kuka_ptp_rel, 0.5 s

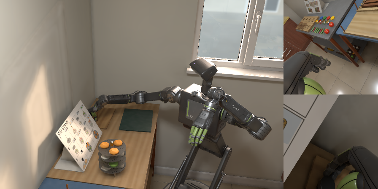R joints -6 65 24 73 35 -71 47, 353 -746 41, 0 0 -100, 35 -94 0, 27, tips 15 20 125, 24 61 126, 7 62 125, -10 40 60, -21 40 54. L joints 114 41 -69 91 80 -103 47, 502 202 423, 0 0 -100, -100 0 0, 96, tips 15 12 123, 21 -106 124, 4 -106 125, -13 -107 122, -28 -104 102. Torso joints 396. Base. Camera 1535 669 1194, -70 -55 -45, -63 78 3

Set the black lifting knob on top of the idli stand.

R: PTP_REL {A1 7.63, A2 -7.62, A3 7.00, A4 1.16, A5 -8.98, A6 -5.82, A7 -10.02}
R: GRIP(11.7)
R: SET_thumb({thumb_x 0.0, thumb_y 1.0, thumb_z -1.0})
R: SET_index({index_x -0.4, index_y -1.6, index_z -1.0})
R: SET_middle({middle_x -0.8, middle_y -1.1, middle_z -0.5})
R: SET_ring({ring_x -0.9, ring_y 1.1, ring_z -2.6})
R: SET_little({little_x -0.6, little_y 1.7, little_z -2.1})
L: PTP_REL {A1 -0.09, A2 0.13, A3 0.00, A4 0.23, A5 -0.01, A6 0.06, A7 0.10}
SET_torso({t1 1.0})
